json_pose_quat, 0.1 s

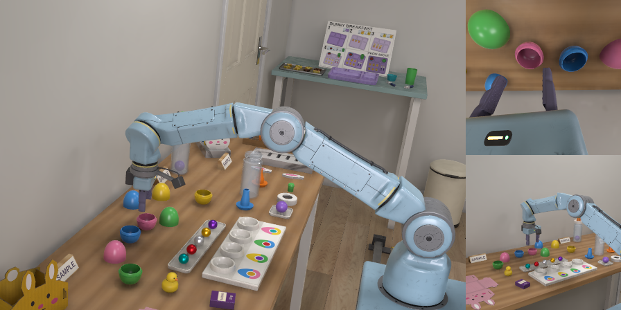R 744 73 75, 1 0 -100, -19 98 -1, 65. Base. Camera 210 1391 750, 22 -91 -34, -96 -27 10
{"arm": {"position": [0.744, 0.073, 0.075], "rotation": [0.002, -0.095, 0.995, -0.003], "gripper": 0.065}, "base": [0.000, 0.000, 0.000]}

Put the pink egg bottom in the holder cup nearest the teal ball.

{"arm": {"position": [0.736, 0.076, 0.075], "rotation": [0.002, -0.078, 0.997, -0.003]}}
